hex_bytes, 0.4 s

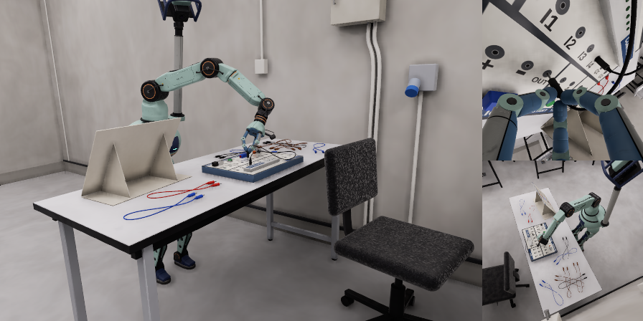R 23 335 1639, -39 75 -53, -26 -64 -72, 6, tips 0 -17 147, 8 2 143, -8 0 143. Base. Camera 1174, -1 23 97, 100 3 0

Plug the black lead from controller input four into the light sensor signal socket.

8087DE827800800800FFF800800800800800800800800800800800800
